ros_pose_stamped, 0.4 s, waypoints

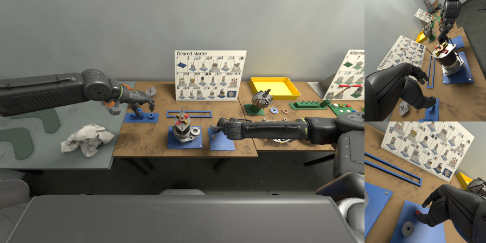R 463 -192 44, 5 16 -99, 96 -29 0, 8, tips 13 25 104, 13 54 105, 5 37 62, -9 34 55, -18 33 50. L 449 158 216, 0 0 -100, -57 82 -1, 39, tips 13 -14 104, 20 -65 105, 5 -66 105, -8 -34 56, -18 -33 50. Base. Head 0 56. Camera 125 0 623, 56 0 -83, 0 -100 0
right_pose: {position: {x: 0.4629, y: -0.1921, z: 0.0442}, orientation: {x: -0.801, y: -0.593, z: -0.068, w: 0.052}}
right_gripper: {position: 0.0079}
right_thumb: {thumb_x: 0.0128, thumb_y: 0.0249, thumb_z: 0.1042}
right_index: {index_x: 0.0131, index_y: 0.0539, index_z: 0.1053}
right_middle: {middle_x: 0.0055, middle_y: 0.0370, middle_z: 0.0618}
right_ring: {ring_x: -0.0086, ring_y: 0.0341, ring_z: 0.0552}
right_little: {little_x: -0.0182, little_y: 0.0330, little_z: 0.0499}
left_pose: {position: {x: 0.4494, y: 0.1582, z: 0.2164}, orientation: {x: -0.298, y: 0.955, z: -0.003, w: 0.001}}
left_gripper: {position: 0.0389}
left_thumb: {thumb_x: 0.0129, thumb_y: -0.0139, thumb_z: 0.1041}
left_index: {index_x: 0.0201, index_y: -0.0653, index_z: 0.1053}
left_middle: {middle_x: 0.0049, middle_y: -0.0655, middle_z: 0.1048}
left_ring: {ring_x: -0.0082, ring_y: -0.0335, ring_z: 0.0558}
left_little: {little_x: -0.0181, little_y: -0.0333, little_z: 0.0503}
base: {forward: 0.0000, left: 0.0000, turn_left: 0.000}
head: {pan: 0.000, tilt: 0.978}

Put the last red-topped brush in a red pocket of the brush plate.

right_pose: {position: {x: 0.4640, y: -0.1907, z: 0.0378}, orientation: {x: -0.798, y: -0.596, z: -0.073, w: 0.053}}
right_gripper: {position: 0.0083}
right_thumb: {thumb_x: 0.0128, thumb_y: 0.0252, thumb_z: 0.1050}
right_index: {index_x: 0.0132, index_y: 0.0531, index_z: 0.1052}
right_middle: {middle_x: 0.0056, middle_y: 0.0368, middle_z: 0.0613}
right_ring: {ring_x: -0.0086, ring_y: 0.0342, ring_z: 0.0553}
right_little: {little_x: -0.0180, little_y: 0.0329, little_z: 0.0499}
left_gripper: {position: 0.0387}
left_thumb: {thumb_x: 0.0127, thumb_y: -0.0135, thumb_z: 0.1041}
left_index: {index_x: 0.0201, index_y: -0.0655, index_z: 0.1053}
left_middle: {middle_x: 0.0049, middle_y: -0.0656, middle_z: 0.1048}
left_ring: {ring_x: -0.0083, ring_y: -0.0339, ring_z: 0.0552}
left_little: {little_x: -0.0174, little_y: -0.0335, little_z: 0.0499}
base: {forward: 0.0001, left: 0.0001, turn_left: 0.000}
head: {pan: 0.001, tilt: 0.976}
